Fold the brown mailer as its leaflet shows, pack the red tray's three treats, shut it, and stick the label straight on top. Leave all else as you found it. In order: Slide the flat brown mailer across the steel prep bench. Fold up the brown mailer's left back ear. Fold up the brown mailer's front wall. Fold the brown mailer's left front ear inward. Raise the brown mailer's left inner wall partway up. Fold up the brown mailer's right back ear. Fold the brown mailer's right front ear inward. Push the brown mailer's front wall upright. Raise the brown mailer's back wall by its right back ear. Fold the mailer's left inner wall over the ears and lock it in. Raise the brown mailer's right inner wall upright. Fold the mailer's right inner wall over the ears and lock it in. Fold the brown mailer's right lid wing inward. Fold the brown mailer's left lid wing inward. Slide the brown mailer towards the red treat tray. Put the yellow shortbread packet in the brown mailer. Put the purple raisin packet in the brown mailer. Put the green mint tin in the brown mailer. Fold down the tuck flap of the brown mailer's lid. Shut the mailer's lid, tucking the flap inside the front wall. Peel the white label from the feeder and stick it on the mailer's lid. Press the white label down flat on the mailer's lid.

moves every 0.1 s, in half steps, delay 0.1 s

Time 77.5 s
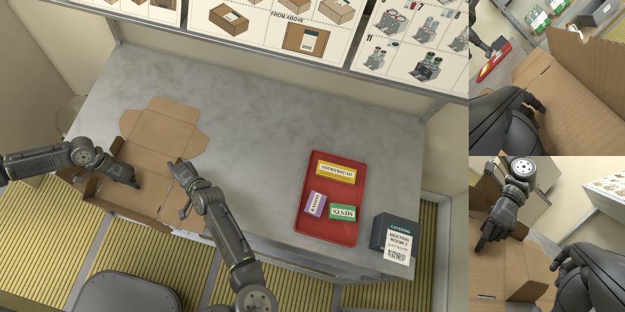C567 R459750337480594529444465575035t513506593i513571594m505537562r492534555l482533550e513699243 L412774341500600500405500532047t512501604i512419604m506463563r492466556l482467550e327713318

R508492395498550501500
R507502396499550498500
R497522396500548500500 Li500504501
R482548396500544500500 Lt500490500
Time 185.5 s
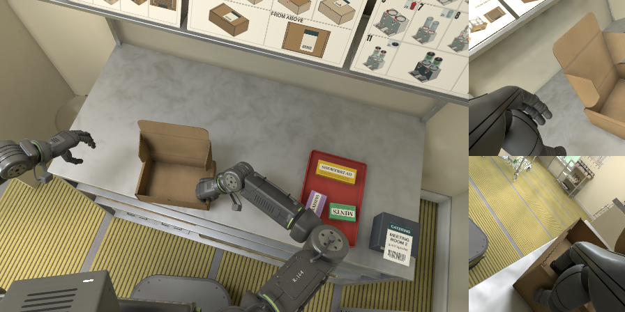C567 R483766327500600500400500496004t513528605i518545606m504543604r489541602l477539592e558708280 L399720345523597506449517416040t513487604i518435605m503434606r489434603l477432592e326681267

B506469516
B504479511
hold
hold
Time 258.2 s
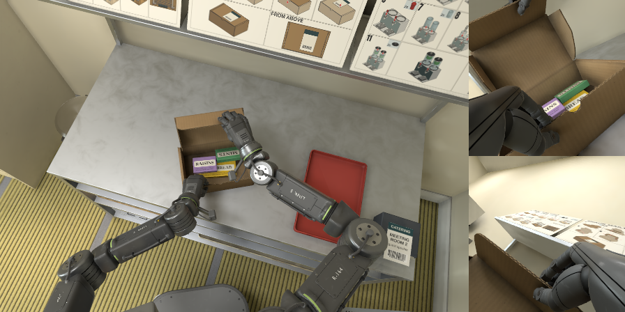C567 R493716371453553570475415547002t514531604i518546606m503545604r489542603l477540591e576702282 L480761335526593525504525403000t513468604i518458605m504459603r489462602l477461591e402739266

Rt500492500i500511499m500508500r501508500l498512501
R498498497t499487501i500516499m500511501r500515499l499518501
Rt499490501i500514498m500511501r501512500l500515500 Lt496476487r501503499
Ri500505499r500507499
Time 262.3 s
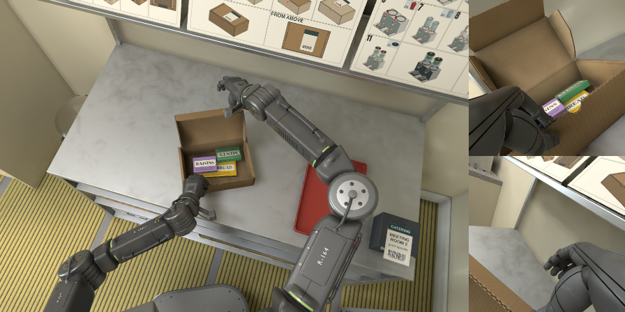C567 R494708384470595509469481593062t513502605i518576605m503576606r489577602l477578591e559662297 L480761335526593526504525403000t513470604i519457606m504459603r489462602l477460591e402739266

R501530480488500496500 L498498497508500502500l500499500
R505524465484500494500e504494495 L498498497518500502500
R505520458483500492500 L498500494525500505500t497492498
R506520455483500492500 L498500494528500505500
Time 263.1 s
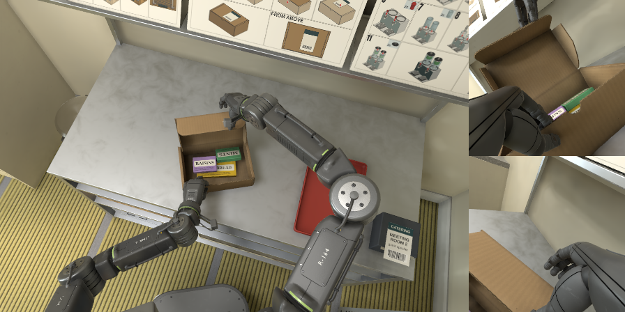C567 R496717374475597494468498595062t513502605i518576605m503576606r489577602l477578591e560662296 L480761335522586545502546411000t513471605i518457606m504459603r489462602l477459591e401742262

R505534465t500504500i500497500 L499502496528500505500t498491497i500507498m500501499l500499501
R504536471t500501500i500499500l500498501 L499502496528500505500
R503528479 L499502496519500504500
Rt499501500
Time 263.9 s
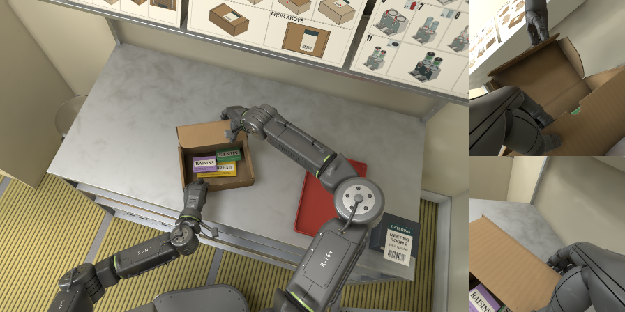C567 R497723368476596489469504595061t513503604i518576605m503575606r489576602l477576591e563664295 L480761335520577561500562421003t513472605i518454607m504459603r490463602l477458592e401744258

hold
R499500498504500499500t499507500i500499500m500495499r500496500l500496500
R502500499511502502500l500496500
R502502499518502505500t500506501i500497501m500499500r500494500l500496500
R503502498522504507500t500516500i500491501m501497500l500500499
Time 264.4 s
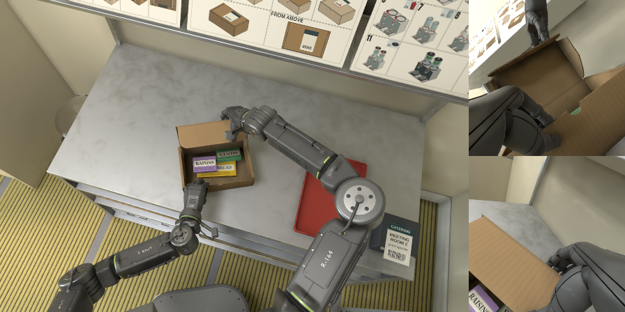C567 R497723368476597492469500595059t513503604i518576605m503574605r489572602l477571593e563664295 L480761335520577561500562421003t513472605i518454607m504459603r490463602l477459591e401744258

R501502494526504509500t500527497i499486499m501494499l499504499
R502504492528502510500t501531495i499485499m500493499r500497499
R501506487531500510500m500494499l499503499
R501508484534500511500t502530495i500484499m500493499r501496500
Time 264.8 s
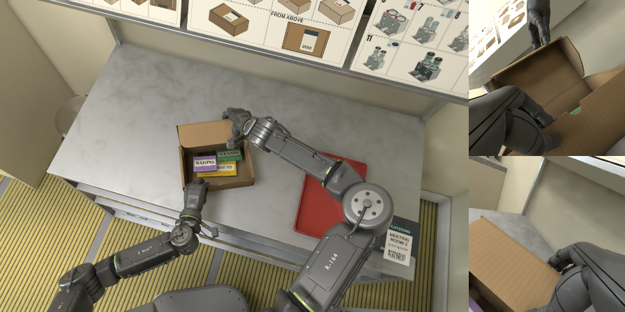C567 R497724368471596506471485595055t513505605i517574605m503572605r489571602l477574592e567665292 L480761335520577561500562421003t513472605i518454607m504459603r490463602l477459591e401744258

R502512474534500511500
R506518462535500512500
R508522451535500512500
R510530444534500511500
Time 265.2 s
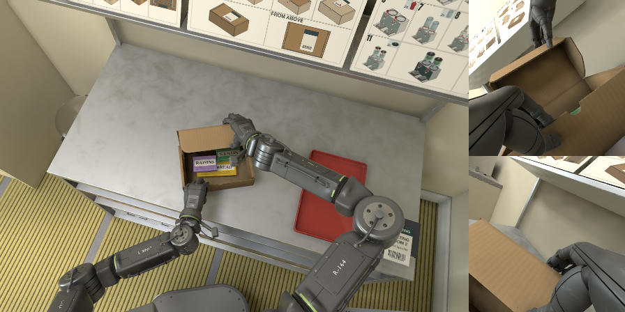C567 R498726364466591523472467590055t513505605i518573606m503571605r490569602l478573592e574672287 L480761335520577561500562421003t513472605i518454607m504459603r490463602l477459591e401744258

R510536444531500510500
R510542444528500510500
R510550447527500511500
R508556451527500511500
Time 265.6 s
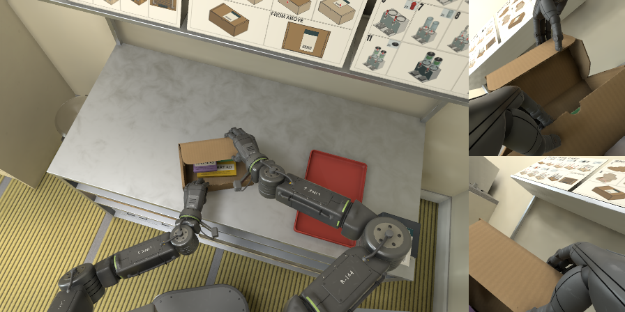C567 R499731355461584539474449582055t513505605i518573605m504572605r490570602l478574592e582685279 L480761335520577561500562422003t513472605i518454607m504459603r490463602l477459591e401744258

R508560456526500509500 Lt499491497i499510496m500500499l500499500
R507564461526500509500e507554471
R506568467523500509500
R504572471523500509500
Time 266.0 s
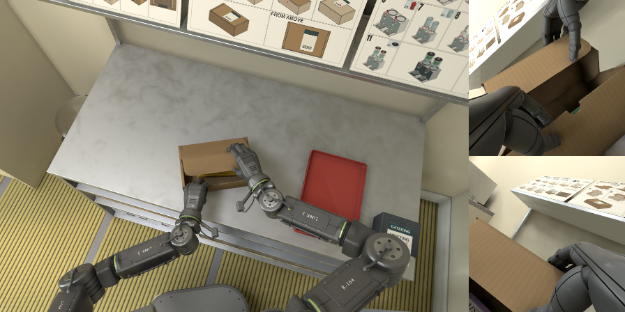C567 R501739349457574552477435573055t513505605i519573605m504572605r490571602l478574592e585696272 L480761335520577561500562421002t513471604i518455606m504458603r490463602l477458591e401744258

R503562479516500506500t503531495m500493500r499496500l497500500
R501546484508500504500t502530495r499496500l499500500
Rt502528494i499483499r500497500
R499520496t502529493i499480498m500488499r500496500
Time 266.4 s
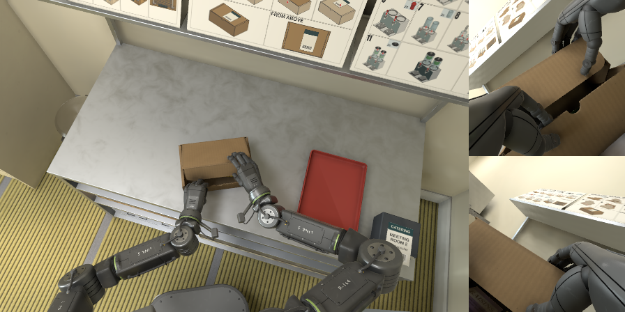C567 R501746345455566560479427565036t514520604i518568605m504569605r489570602l478574592e584702270 L480761335520577561500562422001t513471604i518455606m504458603r489462602l477458591e401744258

Rt499513496i499484497m500488498r500497500
Rt498505499i499489499m500490499r500498500
Rt497500500i500494499m500495499l499502499
Rt497499500i500497500m500498500r500499500
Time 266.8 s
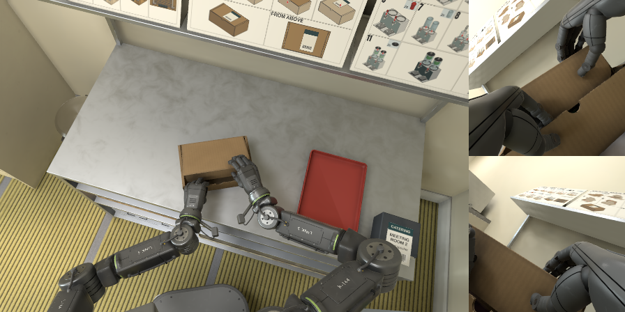C567 R501748345454567559480428566028t515523603i518562605m503563605r490567602l478573592e584703270 L480761335520577561500562421001t513471604i518455606m504458603r489462602l477458591e401744259

R500504500i500498500 Lt499487496i499513495m500503499r501503498
R499512503503502501500t497499500i500499500m500499500 Lt501477491i498519492m500505498r501504497
R501516504t497498501i500499500m500499500 Lt500485494i498512495m500503498r501503499
Rt498498501i500501500 Lt500498499i499502499m500500499r500500501
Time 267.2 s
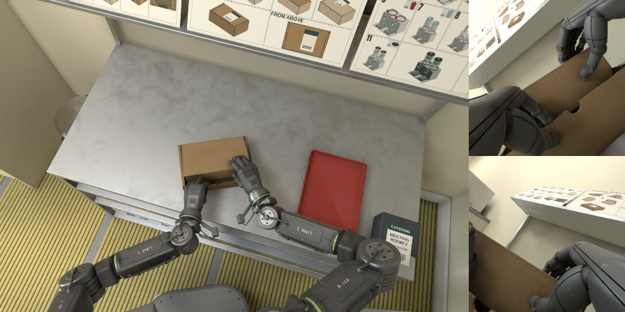C567 R501748345454567559480428566030t514520604i518562605m503563605r490566602l477572592e584703270 L480761335520577561500562421000t514470604i518455606m504459603r489463602l477458591e401744258

Rt498498500 Lt500502500i500499500m500498500r500499501l500499500
R498504501 Lt500503500i501498500m500498500r500497500l500498500
Rt498499500m500499500 Lt500503500i500499499m500497500l500497500
Rt499499500 Lt500503500i500499499m500497500r500498499l500497500
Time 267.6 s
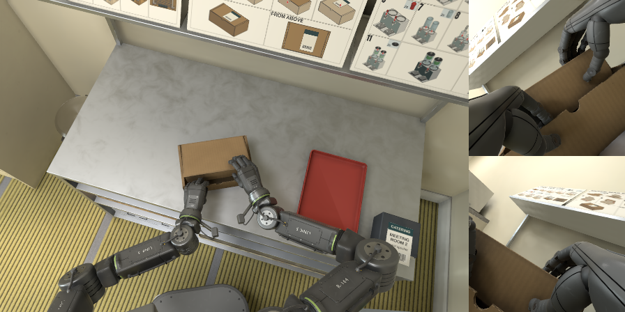C567 R501749346455566560480427566034t513518604i518564605m504564605r490566602l477572592e583704270 L480761335520577561500562422005t513472604i518452606m504457604r489461603l477457591e401744258

Rm500499500 Li500497499m500496499r500497500l500496500
Rt500501500 Lt499500500m500496500
Rt500504500i500498500r500499500 Lt500499500m501496500r500498500
R499502498500500500500t500506499i500495499m500496499
hold
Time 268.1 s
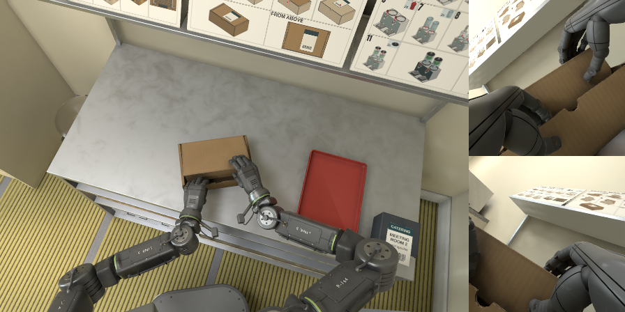C567 R502749346455566560480427565035t513518604i518565605m504565605r490566602l477573592e583704270 L480761335520577561500562422010t513474604i518448605m504453603r489457603l477453591e401744258

Rt500502500i499496500m500497500 Li500501500
Rt499500500i499498500 L500492493r500501500e497494507
Rt500499500m500498500 L500476483503502501500i500502500m500499499
L496458473504506502500
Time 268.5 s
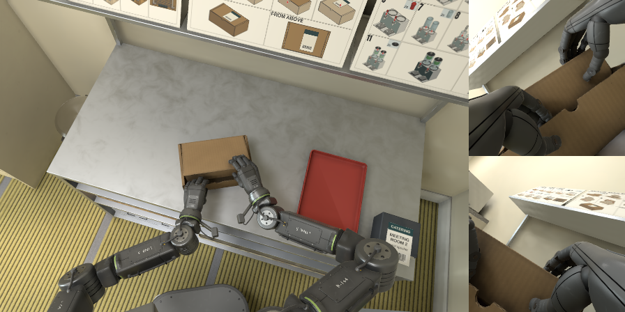C567 R502749346454566560481427565034t513518604i518564605m504565605r490566602l477573592e583704270 L480761335520577561500562422011t513473604i518448606m504452603r489456603l477452591e401744258

Ri500499500 L484444470501508502500
L463434474494510502500m499501500
Rt500505500i500498500r500499500 L434426485484510501500i500499500m499499501r500499499l500498500e421460515
Rt500508499i500497500 L411420493478512503500t499501500i500497500m499498502r500494500l499493500e401442522
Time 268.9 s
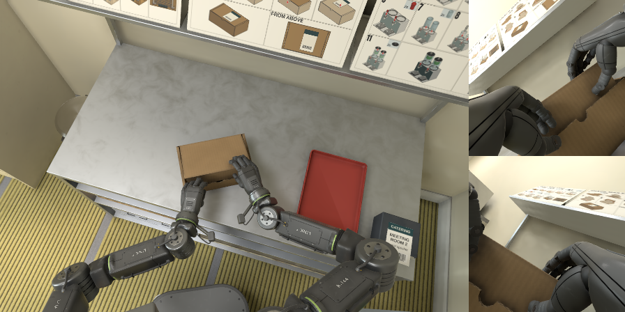C567 R502750346455566560481427566036t513515604i517564605m504565606r490566602l477573592e583704270 L478753331522577560497562422010t513473604i518450606m504451603r489457603l477452591e396742259

Rt500509499 L396418496473514504500m500497502r501494500e392426523
Rt500506499m500497499 L390418502471514503500t499500500i500501499m500497501r500494500l500497501e390416517
Rt500504499i500498499 L389420511469514504500t500494499i499505499m500499500e395406513
Rt500503500i500499500 L388424523469512504500t500499500i500501500e403398511
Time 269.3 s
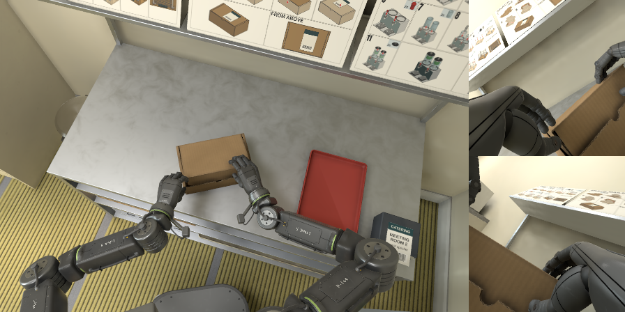C567 R502750346454566560480427566035t513517604i517564606m504565606r490565602l477574592e583705270 L463741330524584548490551415013t513474604i518448605m504448605r490451602l477446591e380732262

Rt500502500m500498500 L389430540468512503500t501493498i500503499m500502500r500499500
Rt500504500 L389436554470512501500t502486495i500507497m500505499
Rt500503500 L390440563470512501500t502485494i499508497
L404446558474512501500t499507503i500496502m500499501
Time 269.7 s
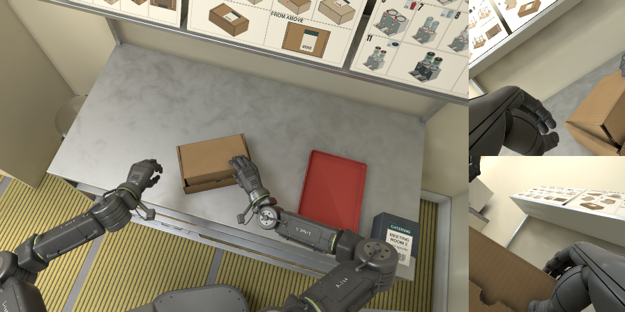C567 R502750346455566560480427566036t512516605i517564606m504565606r490565602l477574592e583704270 L445730335525592530483535408001t513465602i518453604m503450604r489449602l477447592e365716264

Rt500502500 L437462538i500495502
L468478517
Rt500501500 Lt500504501
hold
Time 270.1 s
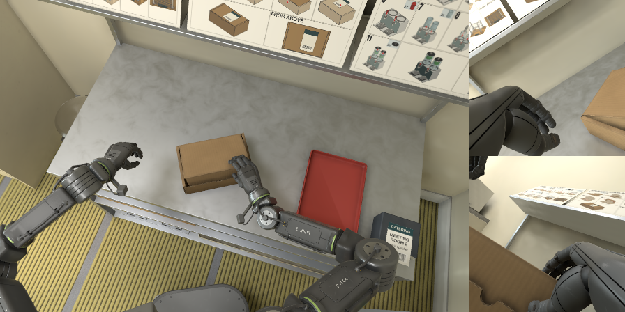C567 R501750346455566560480427566036t512516605i517564606m504565606r490565602l477574592e583704270 L433723343526595518477525406009t512471604i518450605m503450605r489449602l477447592e360706264

hold
hold
hold
hold
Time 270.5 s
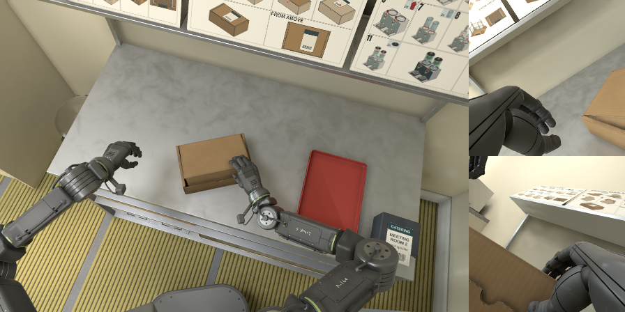C567 R501750346455566560480427566037t513515605i517564606m504564606r490565602l477574592e583704270 L432723343526595518477524406010t513472605i518449605m503449605r489449602l477447592e360706264

hold
hold
R494498502487496495500t500501500i500500499m500499500
R489498502473492489500t500501500i500500499m500499500l500501500
R484494501462488487500t500499500i500501500m500501500r500501500 L499500498
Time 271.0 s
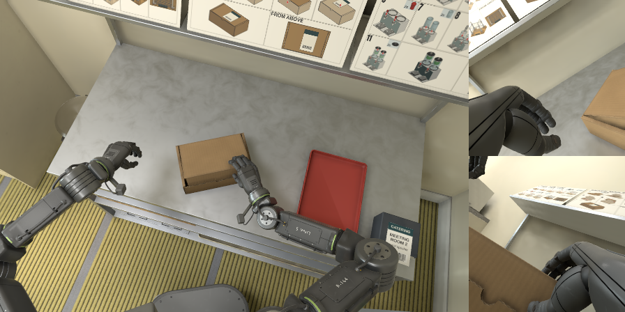C567 R501750346455567559480428567037t513515605i517564605m504565606r490565602l477574592e583704270 L432723343526595518478524406010t513472605i518449605m503449605r489449602l477447592e360706264

R483494500458488485500
R484492499455490484500t500498500i500502501m500502500r500502500l500501500 L499500498
R487490499455492484500t500497500i500502500m500502500r500502500l500502499
R492492498454496483500t500496500i500504500m500504500r500504500l500503499
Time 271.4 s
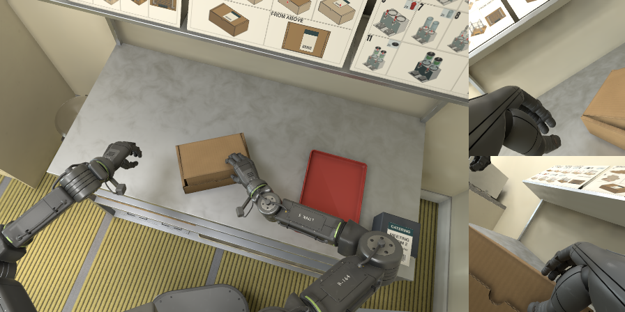C567 R499750346458582539470447579040t512514605i517565606m504567606r490566602l477575592e583698274 L432723343526595518478524406010t513472605i518449605m503449605r489449602l477447592e360706264

R496492498454498483500l500502499e474414551
R499498496453500481500m500501500l500501500e468412553
R502502496453500481500m500499500l500498501
R503510493453500481500m500498500l500497501e460432544
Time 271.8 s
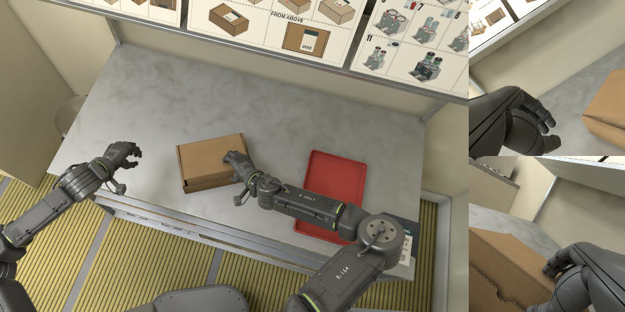C567 R498749346465592516465471589048t512510605i517569606m504572606r490570602l477577591e580685281 L432723343526595518478524406010t513472605i518449605m503449605r489449602l477447592e360706264

R503514493453500481500l500497501e456444545 Le501496502
R502520492453500481500m500497500r500499500l500496501e455458540
R499522491456500482500l500496500e453472542
R499518491468500488500l500496500
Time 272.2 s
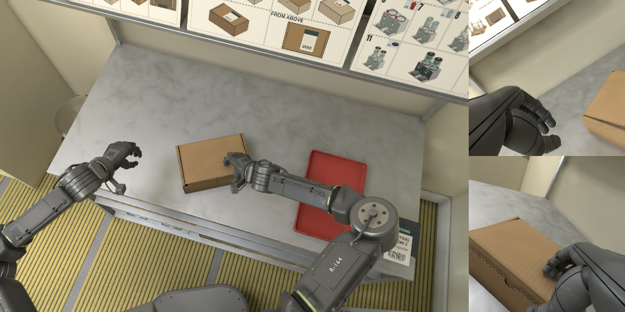C567 R499752344475597492463499593048t512510605i517569606m504571606r490570602l478572593e574675288 L432723343526595518478524406010t513472605i518449605m503449605r489449602l477447592e360706264

R497504492m500498500r500499500l500497500
R499478496493500497500m500499500l499502499e502502499
R504452499t500501500i500497500m500497500r500497500l498508498e517506486
R518438509513502498500t500507500i500492500m500494500r500492500l498503498
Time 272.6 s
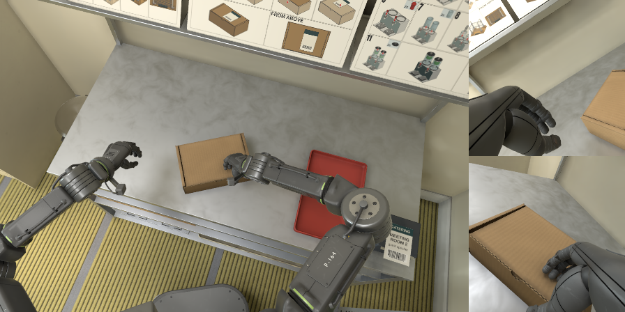C567 R499753343480596478463514592047t512510605i517569606m504569606r490570602l478564594e570674291 L432724343526595518478524406010t513472605i518449605m503449605r489449602l477447592e360706264

R534440521527504501500t500510500i500495500r500495500l499498498
R547448531539506500500t500504500i500494500m500494500r500495500
R555454535544506501500t500505500i500496500m500495500r500496500
R558456535547506502500t501508498i500494499m500497499r500496500l500497500
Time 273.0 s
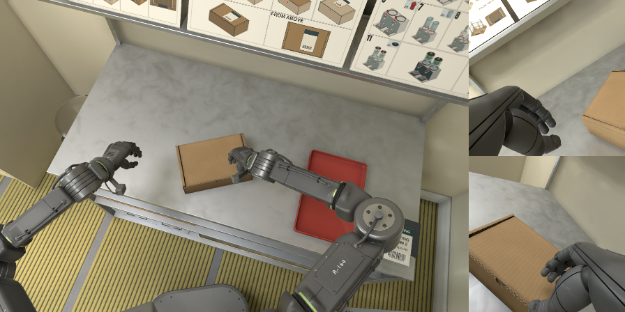C567 R504744346481598490465503594033t512517605i517562606m504562606r490563602l477564592e576674285 L432723343526595518478524406010t513472605i518449605m503449605r489449602l477447592e360706264

R559458537547506502500t500503500i500498500l500499500
R559460537547506502500l500497500
R559460537546508500500t500498500
R561460536546508500500l500499500
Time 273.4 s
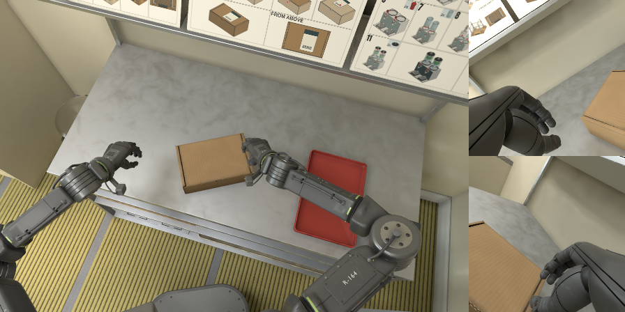C567 R513737353480597516468478592025t513521605i517558605m504559605r490559602l477562592e583677277 L432723343526595518478524406010t513472605i518449605m503449605r489449602l477447592e360706264

R561460536547508502500
R559460537549506501500
R557464534546506500500
R540474523533504499500
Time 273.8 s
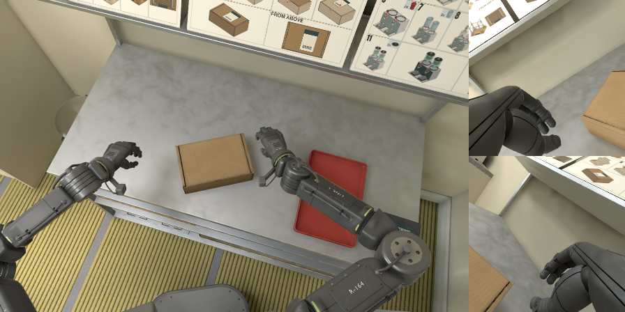C567 R523730361481589541472455585026t513520604i517559606m504559605r490559602l477561592e588682270 L432723343526595518478524406010t513472605i518449605m503449605r489449602l477447592e360706264

hold
R508494504
hold
hold
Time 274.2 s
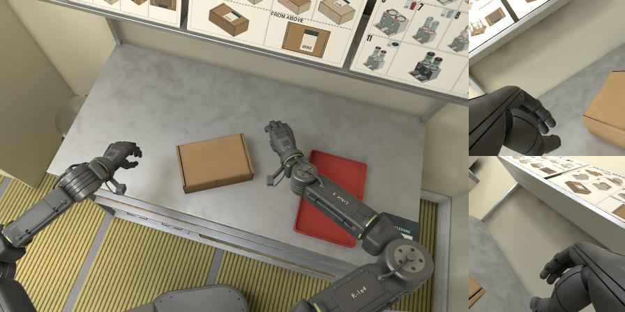C567 R528727364482582554473443578026t513520604i517559606m504559605r490559602l477561592e589684267 L433723343526595518478524406010t513472605i518449605m503449605r489449602l477447592e360706264

hold
hold
hold
R497498499
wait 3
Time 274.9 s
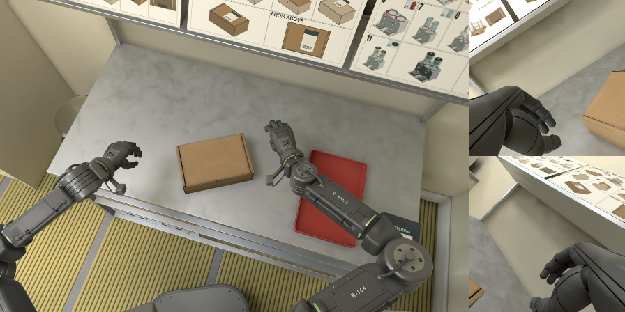C567 R528727365482582554474443578026t513520604i517559606m504559605r490559602l477561592e589684267 L432723343526595518478524406010t513472605i518449605m503449605r489449602l477447592e360706264

B499500499
B495501490
R501498497 B488502473
B481503456
B475505444
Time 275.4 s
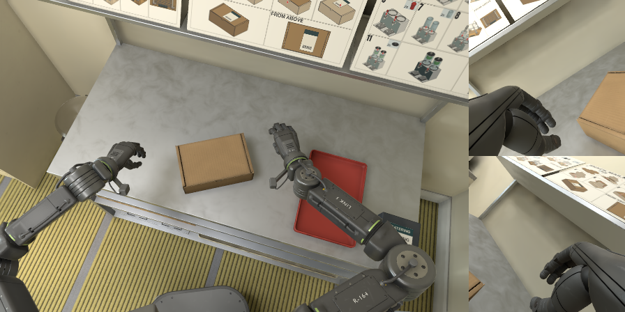C567 R533728361484582554476443579026t513520604i517559606m504559605r490559602l477561592e591684261 L437724342527595517474524406010t513472605i518449605m503449605r489449602l477447592e362706266

R501496494501500502500 B472506439
B473505441
B478504451
B486503466
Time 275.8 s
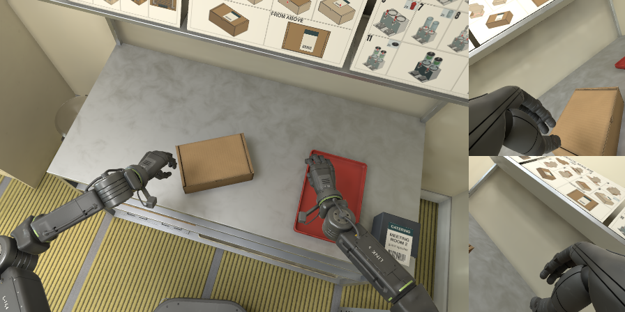C567 R558727335493582557491443581026t513520604i517559606m504559605r490559602l477561592e598684228 L460723333529595513459525412010t513472605i518449605m503449605r489449602l477447592e373706272

B494501485
hold
hold
hold
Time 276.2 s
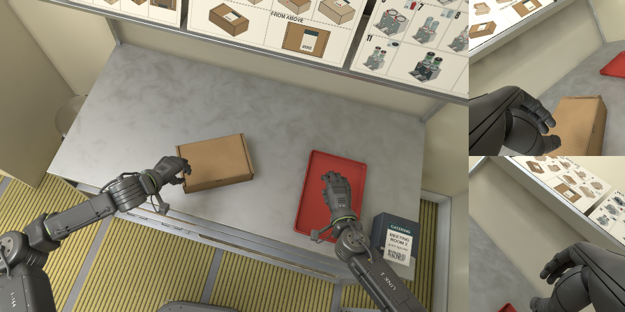C567 R566727327496582557495443582026t513520604i517559606m504559605r490559602l477561592e598684217 L467724331530595511453524415010t513472605i518449605m503449605r489449602l477447592e377706274

hold
hold
hold
hold
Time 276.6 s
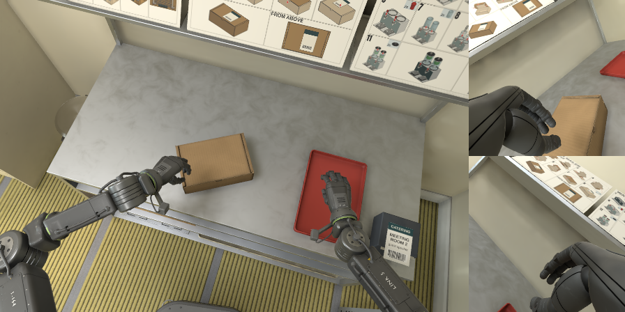C567 R566727327496582557495443582026t513520604i517559606m504559605r490559602l477561592e598684217 L467723331530595511453525415010t513472605i518449605m503449605r489449602l477447592e377706274

R530496465497506499500
R559492431496512501500
R584490404494518502500
R592490394494520502500
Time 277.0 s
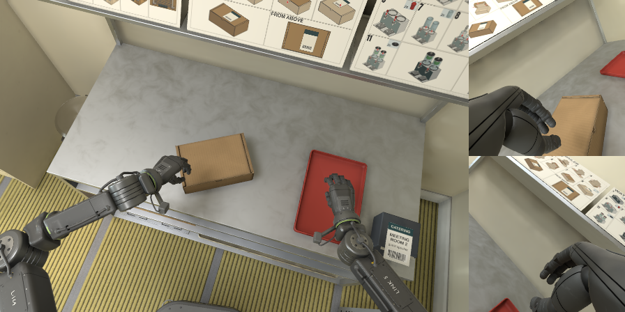C567 R569727323498583556498444583026t513520604i517559606m504559605r490559602l477561592e599684212 L467724331530595511453524415010t513472605i518449605m503449605r489449602l477447592e377706274

R594492392493520500500
R595492394493520500500
R595492394493520500500
R594490392493518500500
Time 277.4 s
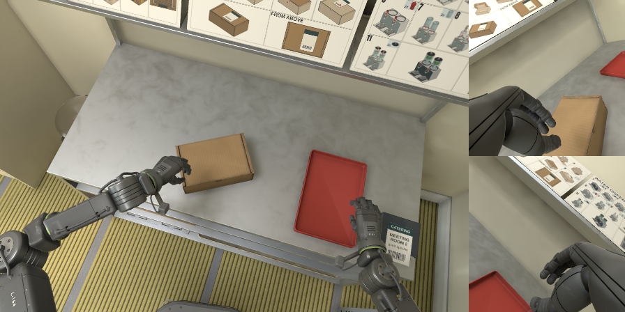C567 R585726306504584553507446584026t513520604i517559606m504559605r490559602l477561592e599682192 L467723331530595511453524415010t513472605i518449605m503449605r489449602l477447592e377706274

R594490392493520500500
R594490392491520501500
R595490394491520501500
R589490400493518500500
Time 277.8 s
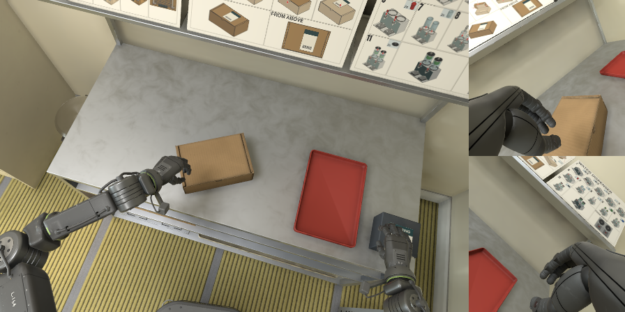C567 R601724288509587549517450585026t513520604i517559606m504559605r490559602l477561592e595677175 L467723331530595511453524415010t513472605i518449605m503449605r489449602l477447592e377706274

R564492427494514499500
hold
R511496485
hold
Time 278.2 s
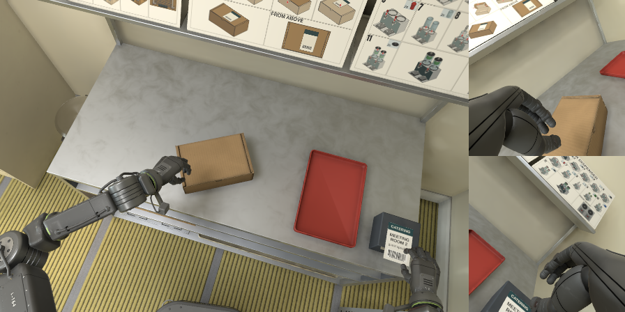C567 R613723275513588545524453585026t513520604i517559606m504559605r490559602l477561592e591671166 L467723331530595511453524415010t513472605i518449605m503449605r489449602l477447592e377706274

hold
hold
R508522480512502497500
R517548464523502491500
